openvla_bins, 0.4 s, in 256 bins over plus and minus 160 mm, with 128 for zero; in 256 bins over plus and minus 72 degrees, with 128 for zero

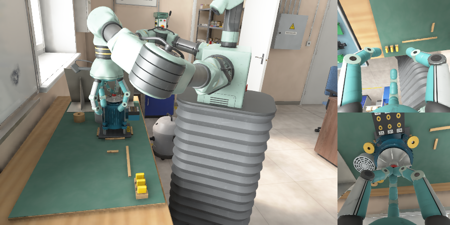R -270 -104 1175, -7 93 36, -43 30 -85, 0, tips 0 -9 145, 5 2 144, -6 2 144. L -189 -19 736, -6 93 36, -55 -33 76, 59, tips 0 38 147, 33 -19 146, -33 -19 146. Base. Camera 576, 6 -93 -36

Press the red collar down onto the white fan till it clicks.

128 115 123 128 128 128 0 128 127 128 129 128 129 127 129 129 128 128 128 128 128 128 108 128 128 128 128 128 128 128 128 128 128 128 128
